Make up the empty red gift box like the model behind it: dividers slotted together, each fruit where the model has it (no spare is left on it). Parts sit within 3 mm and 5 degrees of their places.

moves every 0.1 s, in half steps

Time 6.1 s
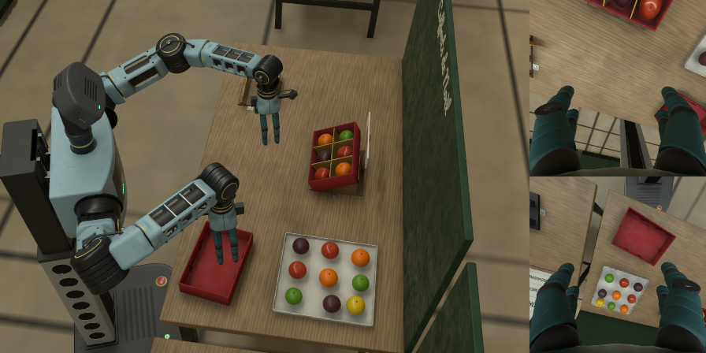C552 R478814445500600500481500598112t519434631i519566631m481566631r481434631e419766397 L506836560500600500520500402112t519566631i519434631m481434631r481566631e436792591

R497498501 L497498501
B500501496
B501504486
B503509472
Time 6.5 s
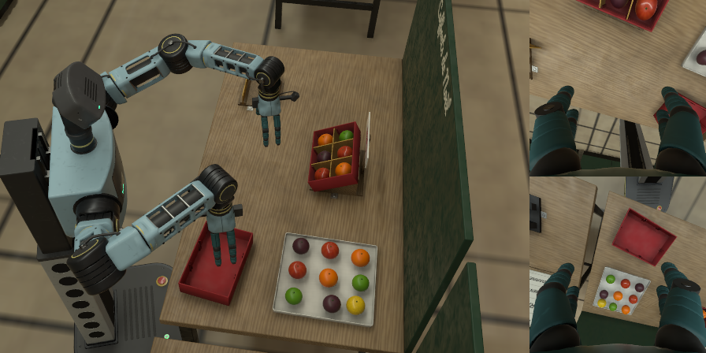C552 R477814443500600500483500599112t519434631i519566631m481566631r481434631e417766397 L507835557500600500517500401112t519566631i519434631m481434631r481566631e437791590

B504513459
B505516447
B506519438
L496500501 B507521430
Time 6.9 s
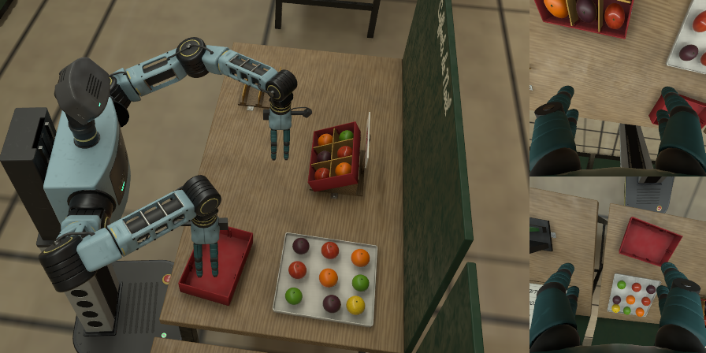C552 R469814436500600500497500600112t519434631i519566631m481566631r481434631e402766398 L515835545500600500503500400112t519566631i519434631m481434631r481566631e451792586

B508522426
B508522424
B508522425
B507522428
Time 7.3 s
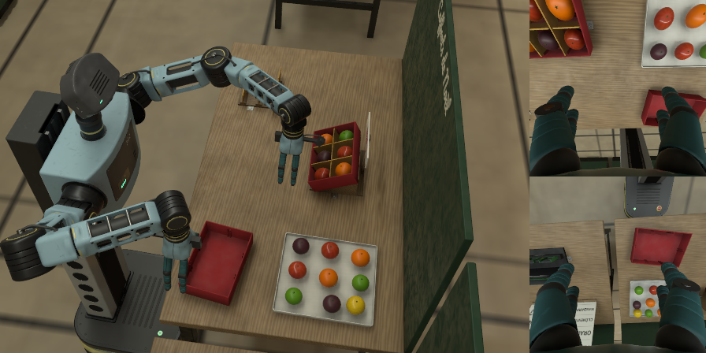C552 R452814425500600500522500598112t519434631i519566631m481566631r481434631e381766404 L524836519500600500479500402112t519566631i519434631m481434631r481566631e470792576

B506520435
B505517444
B505513455
B503509468
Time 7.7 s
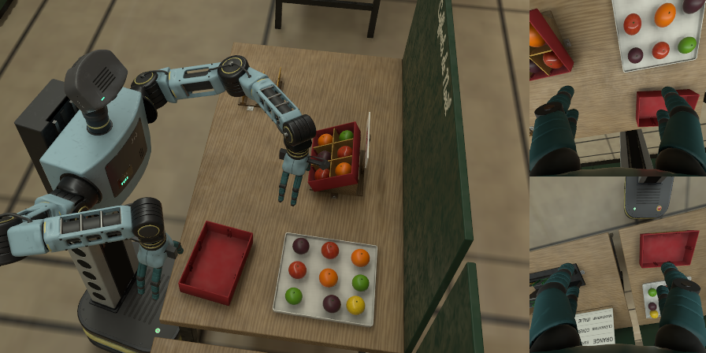C552 R442814421500600500536500593112t519434631i519566631m481566631r481434631e366766411 L525835504500600500465500406112t519566631i519434631m481434631r481566631e483792566

B502505482
hold
hold
hold
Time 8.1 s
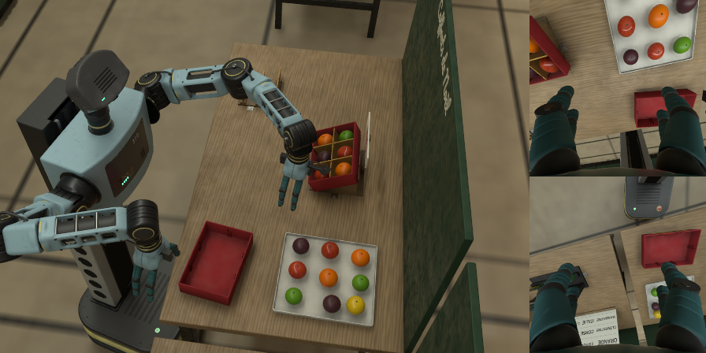C552 R439814420500600500539500592112t519434631i519566631m481566631r481434631e363766413 L526836500500600500462500408112t519566631i519434631m481434631r481566631e485792564

hold
hold
R497520490 L497504528500492500500t500495500i500505500m500505500r500495500
R495542479 L495510558500482500500t500488500i500512500m500512500r500488500
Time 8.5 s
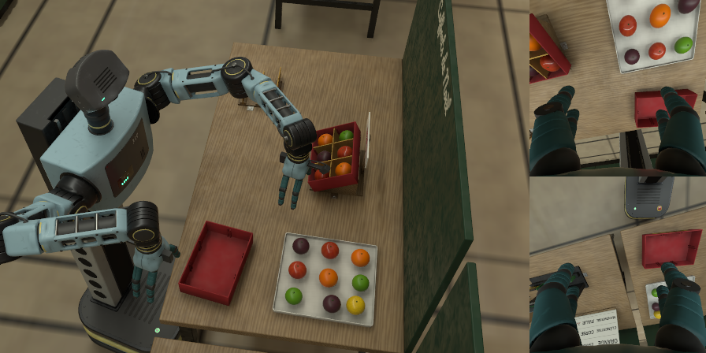C552 R439815419500600500538500592112t519434631i519566631m481566631r481434631e363767413 L526836501500600500463500407112t519565631i519435631m481435631r481565631e485792565

R492570463 L496518592500472500500t500488500i500512500m500512500r500488500
R490586454 L494522614500466500500t500489500i500511500m500511500r500489500
R489592452 L494526627500462500500t500489500i500511500m500511500r500489500
R490586454 L492528633499460502500t500489500i500511500m500511500r500489500
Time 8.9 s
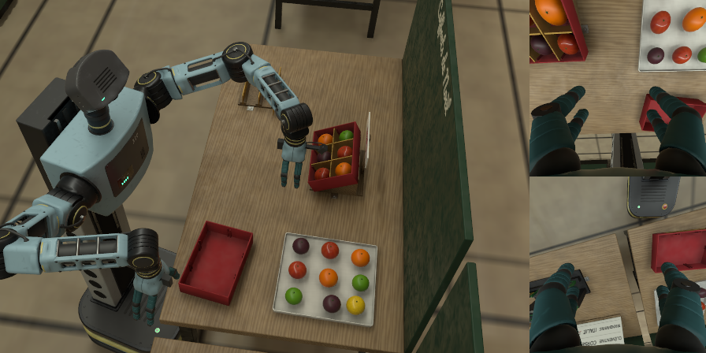C552 R438831411500600501538499592112t519434631i519566631m481566631r481434631e361773408 L525840521501600500484500401081t519548631i519451631m481451631r481550631e485793584

R492568463 L492528633499458502500t500489500i500511500m500511500r500489500
R494548475 L492528633501458503500t500489500i500511500m500511500r500489500
R496526486 L492526633502458501500t500489500i500511500m500511500r500489500
R498512495 L492528633501458503500t500488500i500511500m500511500r500489500
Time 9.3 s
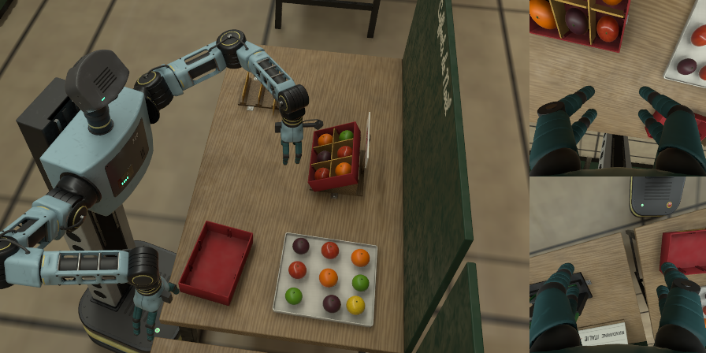C552 R437839406500600501538499592112t519434631i519566631m481566631r481434631e361777405 L524845543501600500508499400055t519534631i519463632m481463632r481537631e479797603

L494528633501458503500t500488500i500512500m500512500r500488500e448524588
L494528633501458503500t500487500i500512500m500512500r500488500e444526582
L494526633502458501500t500488500i500513500m500513500r500487500e442528575
Re501504496 L492528633502458501500t500494499i500512499m500512499r500487499e440532568
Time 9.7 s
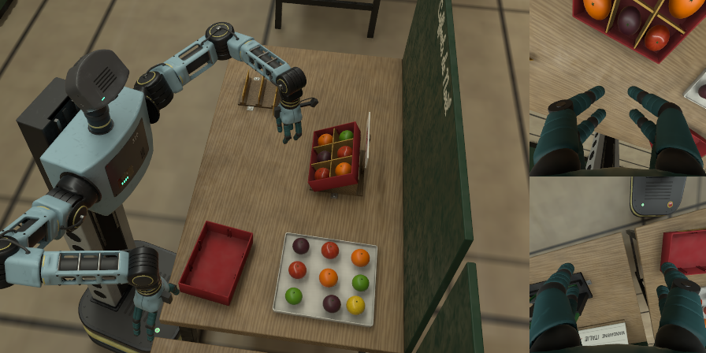C552 R437839406500600500538500592112t519434631i519566631m481566631r481434631e361777405 L523849563500600499530499405030t519521631i519475632m481475632r481525632e469802619

L492528633502460501500t500495499i500506499m500506499r500494499
L493528631502460501500t500498499i500502499m500502499
L493528631502458501500t500493498i500508497m500508497r500492497
L493528631502458501500t500499500i500503500m500503500r500497500
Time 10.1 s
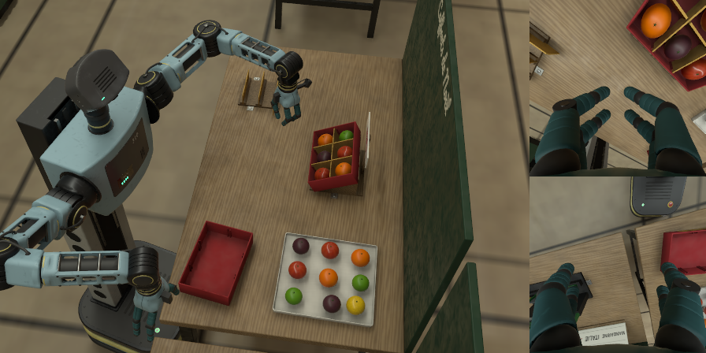C552 R437839406500600500538500592112t519434631i519566631m481566631r481434631e361778405 L521855589500600499555499417014t519514630i519484630m481484630r481516630e458808629

L492528633502458501500t500495498i500510497m500510497r500490497
L492528633502458501500t500503501i500499501m500499501r500501501
L493526631502460501500t500496499i500506498m500506498r500494498
L493526631503460499500t500503502i500496502m500496502r500504502
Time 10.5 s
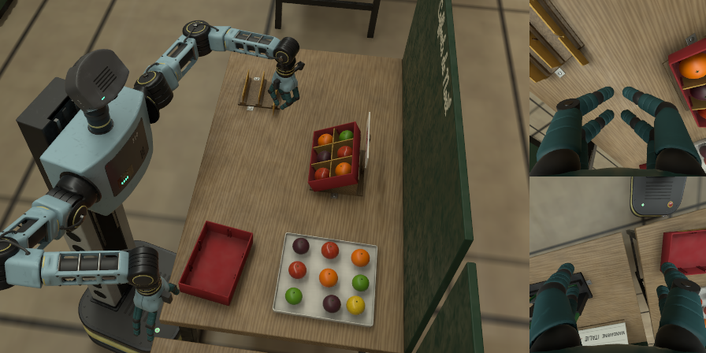C552 R437839406500600500538500592112t519434631i519566631m481566631r481434631e361778405 L520860611499600499574500433009t519513630i519488629m481488629r481511629e449813634

L493526631503458499500
L492528633503458499500e471516509
L492528633502458501500e481514506
L493528631502458501500
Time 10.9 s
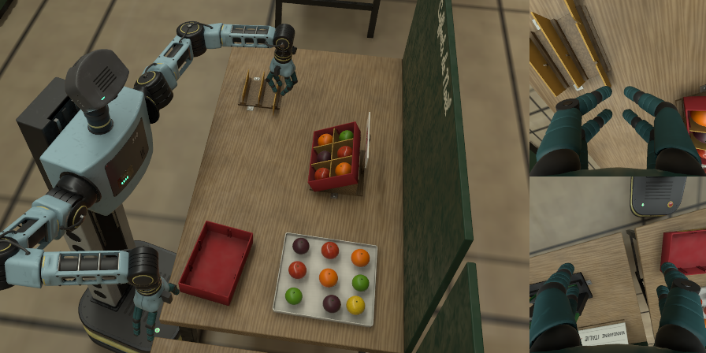C552 R437839406500600500538500592112t519434631i519566631m481566631r481434631e361778405 L519865634500600499588500453015t519516631i519484631m481484631r481515631e443815637

L493526631503458499500
L492526628503460499500
L491524624503462499500
L493522612503466499500
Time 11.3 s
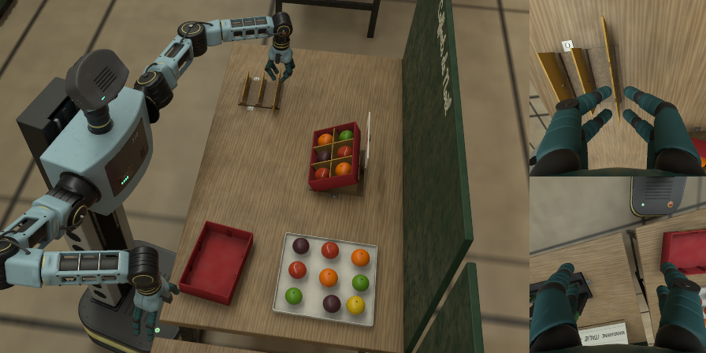C552 R437839406500600500538500592112t519434631i519566631m481566631r481434631e361778405 L518870656500600499597500475015t519516631i519484631m481484631r481515631e444815636

L495518589503472499500
L497512563503480499500
L498510535503488499500
L499506516
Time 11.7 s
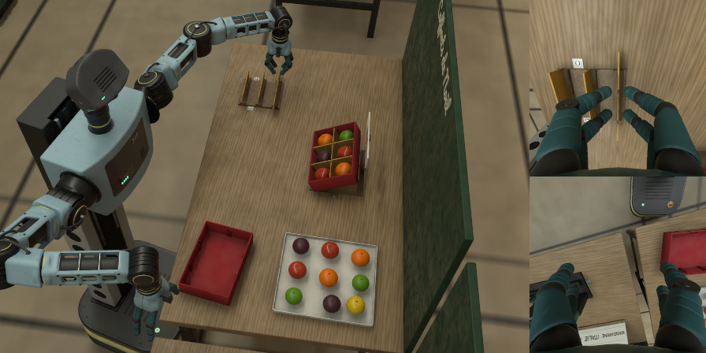C552 R438839406500600500538500592112t519434631i519566631m481566631r481434631e361778405 L518872666500600499599500486015t519516631i519484631m481484631r481515631e448814635

hold
L497500501
hold
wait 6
R494498498 L496496499
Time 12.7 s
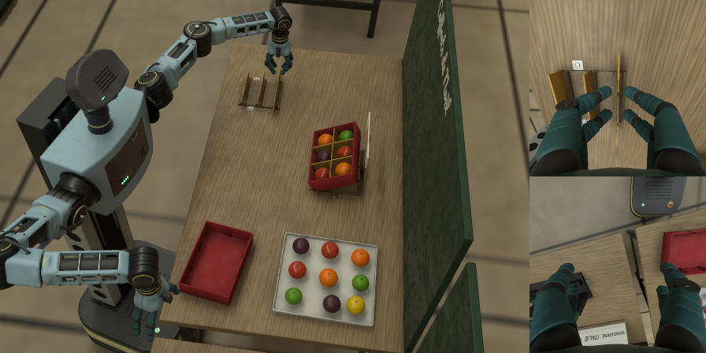C552 R437839406500600500538500592112t519434631i519566631m481566631r481434631e361778405 L518873667500600500599500487015t519516631i519484631m481484631r481515631e448814635

hold
hold
L497498497
hold
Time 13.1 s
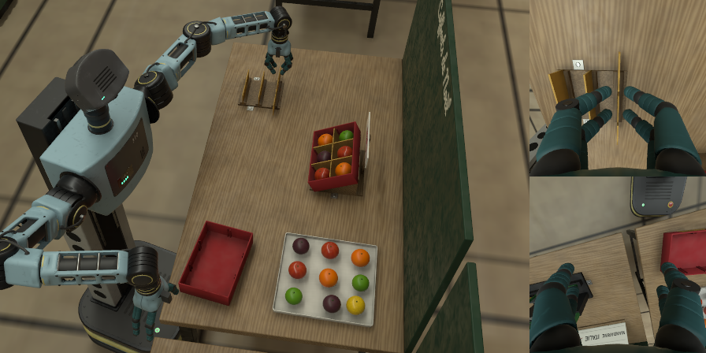C552 R437839406500600500538500592112t519434631i519566631m481566631r481434631e361778405 L518873667500600500599500487015t519516631i519484631m481484631r481515631e448814635

hold
L495508484
L494520468
L492532455502502501500
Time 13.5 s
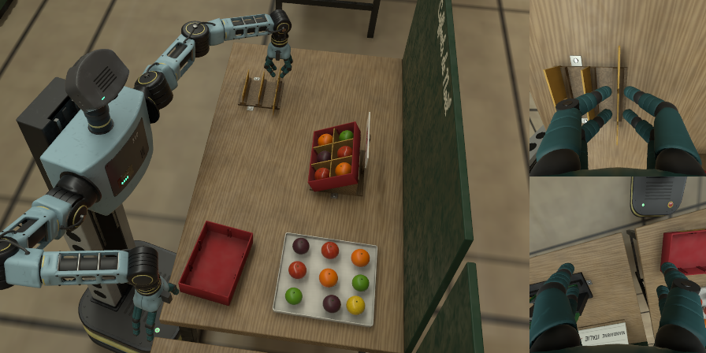C552 R437839406500600500538500592112t519434631i519566631m481566631r481434631e361778405 L517874664500600500599500487015t519516631i519484631m481484631r481515631e446814635

L492536451
L493538459
L493536472
L494534485
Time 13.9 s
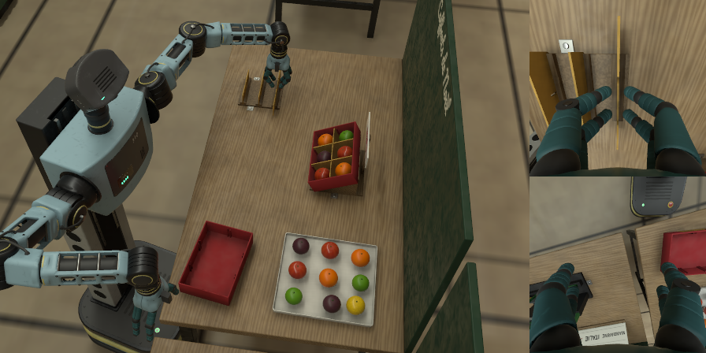C552 R437839406500600500538500592112t519434631i519566631m481566631r481434631e361778405 L516882657500600501599500486015t519516631i519484631m481484631r481515631e444815636

L496528494
L496518499
hold
L498500499
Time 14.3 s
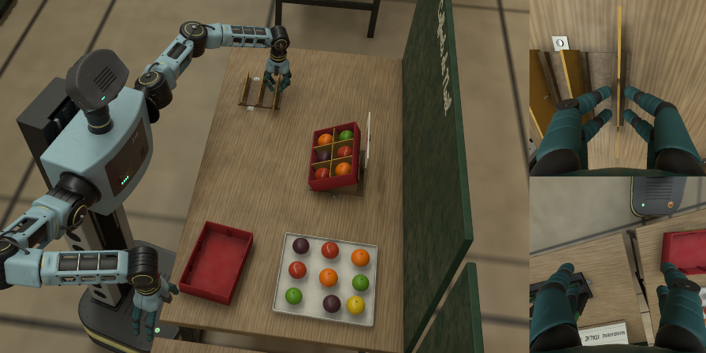C552 R437839406500600500538500592112t519434631i519566631m481566631r481434631e361778405 L516885657500600500599500486015t519516631i519484631m481484631r481515631e444815636

Lt500495500i500505500m500505500r500495500
hold
Lt500494500i500505500m500505500r500495500
Lt500494500i500505500m500505500r500495500
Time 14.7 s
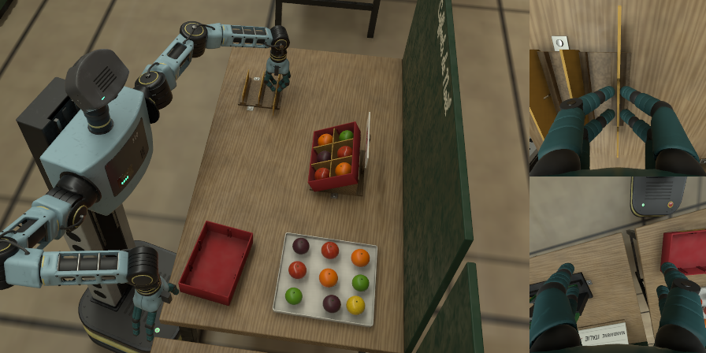C552 R437839406500600500538500592112t519434631i519566631m481566631r481434631e361778405 L516885657500600500599500486005t519510631i519489631m481489631r481511631e444815636

Lt500494500i500505500m500505500r500495500
Lt500495500i500505500m500505500r500495500
Lt500498499i500501499m500501499r500499499
Lt500494497i500508496m500508496r500493496
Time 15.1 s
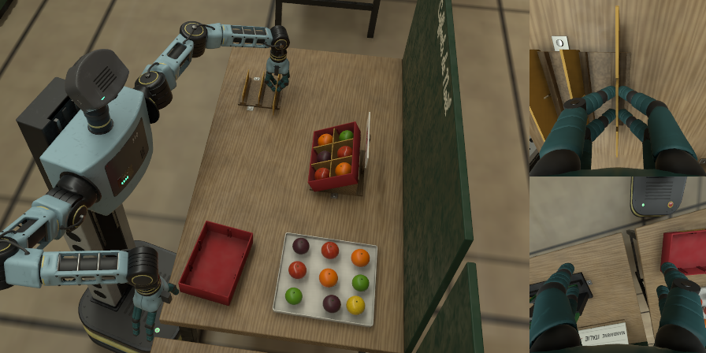C552 R437839406500600500538500592112t519434631i519566631m481566631r481434631e361778405 L516885657500600500599500486000t519507632i519491632m481491631r481508631e444815636

Lt500490494i500515492m500515492r500486492
Lt500487493i500520490m500519490r500482491
Li500519490
R496500499 Lr500484492
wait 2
L498472499e496504501
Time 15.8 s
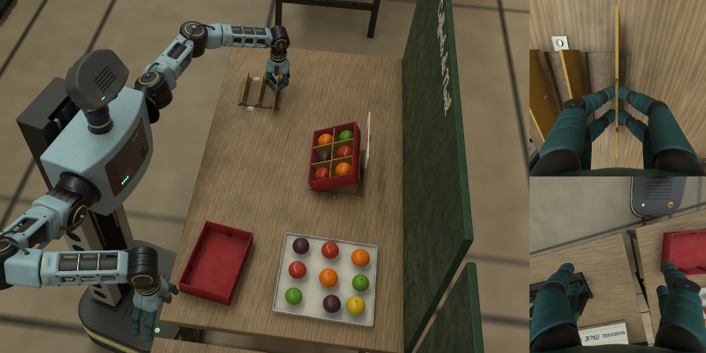C552 R437839406500600500538500592112t519434631i519566631m481566631r481434631e361778405 L516885657500600500599500486000t519506631i519492631m481492630r481506630e444815636

L497442497e490506503
L496416488e488508504
L495406471e490502505
L494418437500502500500
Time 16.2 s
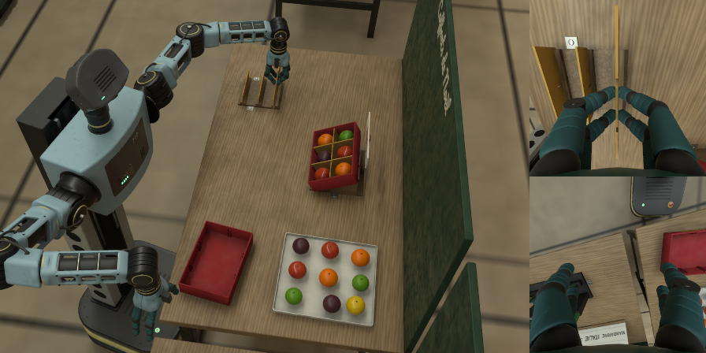C552 R437839406500600500538500592112t519434631i519566631m481566631r481434631e361778405 L516875656500600500599500486000t519506630i519492631m481492630r481506630e441817637

L492436402
L489456378500504500500
L489466367
L488472363499504502500
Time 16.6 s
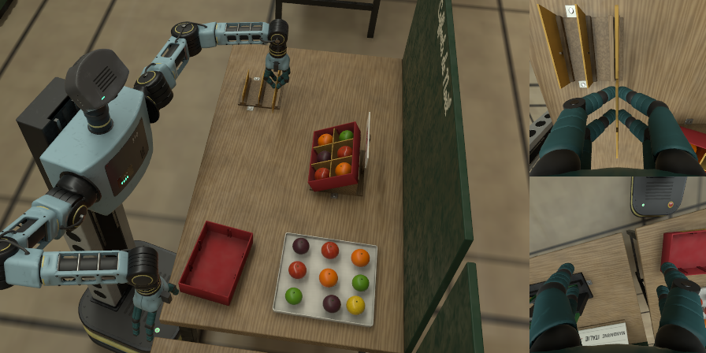C552 R437839406500600500538500592112t519434631i519566631m481566631r481434631e361778405 L516865639501600501599499485000t519506630i519492631m481492630r481506630e439817638

L489474361499504502500
L487476360e527496490
L487476360497504501500
L489478361498504499500
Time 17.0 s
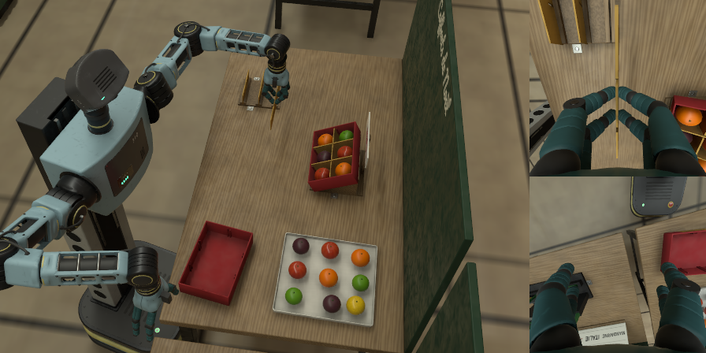C552 R437839406500600500538500592112t519434631i519566631m481566631r481434631e361778405 L514860616501600502599500483000t519506630i519492631m481492630r481506630e442816637

L487480360
L488484358499504502500
L488488358499504502500
L488492358
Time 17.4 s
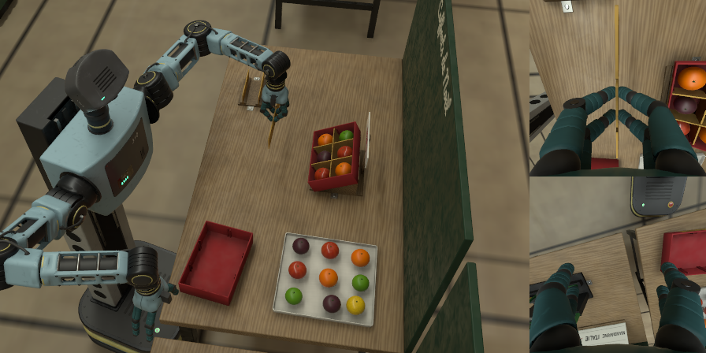C552 R437839406500600500538500592112t519434631i519566631m481566631r481434631e361778405 L513857589501600503598500480000t519506630i519492631m481492630r481506630e452811633

L488494358498504499500
L488498358e575466443
L487498360498504499500e576462433
L483498361e575462424
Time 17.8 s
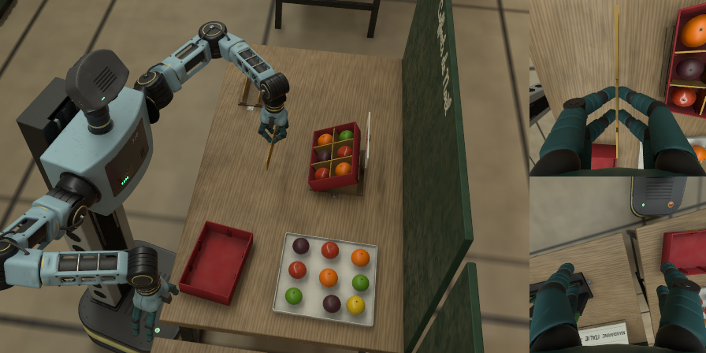C552 R437839406500600500538500592112t519434631i519566631m481566631r481434631e361778405 L511856564501600503598500479000t519506630i519492631m481492630r481506630e465806624

L474500362498504499500e570468419
L459502367497504501500e562474418
L445506371497504501500e553476419
L435512376
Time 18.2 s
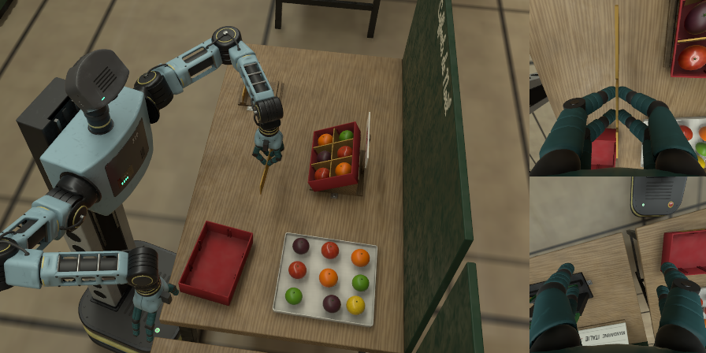C552 R437839406500600500538500592112t519434631i519566631m481566631r481434631e360778405 L506857541501600504597500476000t519506630i519492631m481492630r481506630e476800610

L431516377498504499500
L428518378
L428520378500504500500
L428520378
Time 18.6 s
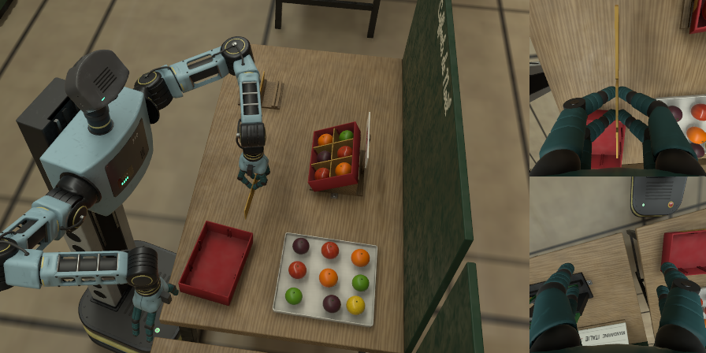C552 R437839406500600500538500592112t519434631i519566631m481566631r481434631e360778405 L495859520502600504597499475000t519506630i519492631m481492630r481506630e484798593

L430520378499504502500e524494377
L430520378e514496374
L429520380497504501500
L429520380
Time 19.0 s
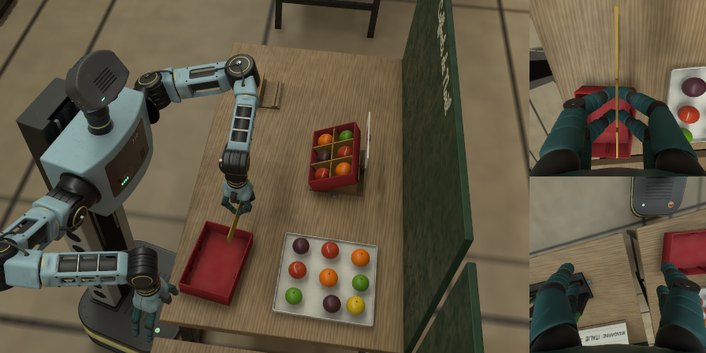C552 R437839406500600500538500592112t519434631i519566631m481566631r481434631e360778405 L485862502501600505596500473000t519506630i519492631m481492630r481506630e487797572

L429520380498504499500
L432520385
L435518393497504501500
L448518417
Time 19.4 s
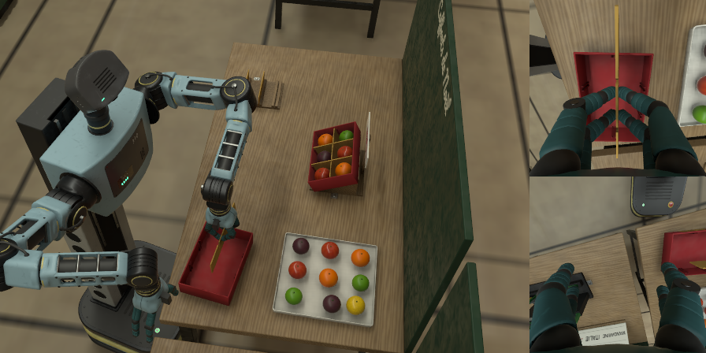C552 R437839406500600500538500592112t519434631i519566631m481566631r481434631e360778405 L474866481502600506596500471000t519506630i519492631m481492630r481506630e484799550

L465516443
L480514472
L491512490
L496506501498500499500
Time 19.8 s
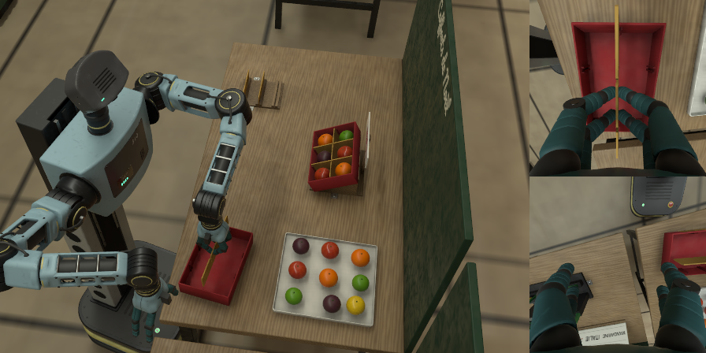C552 R437839406500600500538500592112t519434631i519566631m481566631r481434631e360778405 L468869471501600505595500470000t519506630i519492631m481492630r481506630e481801543

hold
L497500501
hold
hold
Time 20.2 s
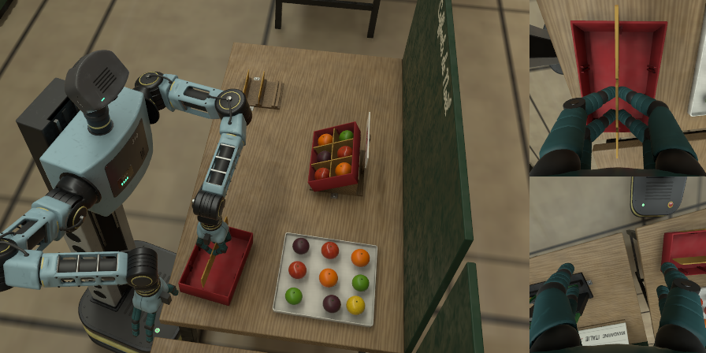C552 R437839406500600500538500592112t519434631i519566631m481566631r481434631e360778405 L468869471501600505595500470000t519506630i519492631m481492630r481506630e481801543

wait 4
L500500506
Lt500489495i500520489m500519490r500485493
hold
hold
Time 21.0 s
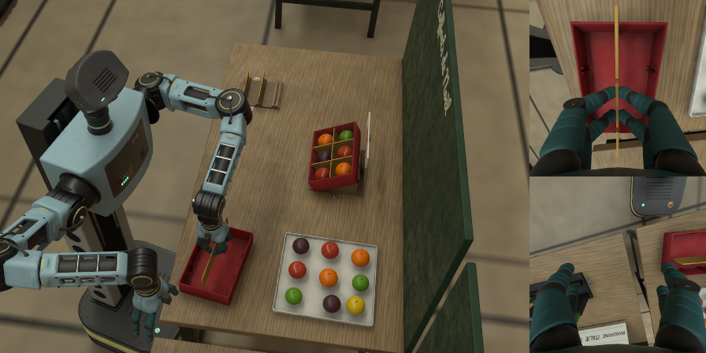C552 R437839406500600500538500592112t519434631i519566631m481566631r481434631e360778405 L468870471501600505595500470000t519506631i519492630m481493630r481506630e481801543

hold
L502502505
L506508508498502499500
L505512510
L502514507
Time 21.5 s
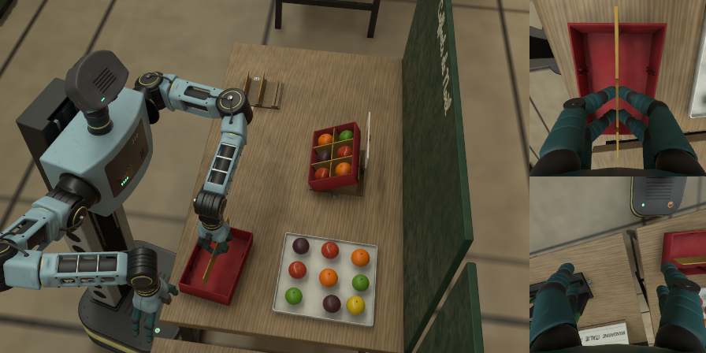C552 R437839406500600500538500592112t519434631i519566631m481566631r481434631e360778405 L469871472502600504595500470000t519506631i519492630m481493630r481507630e482802544

L499516504
L497516501
L498512499
L497506497
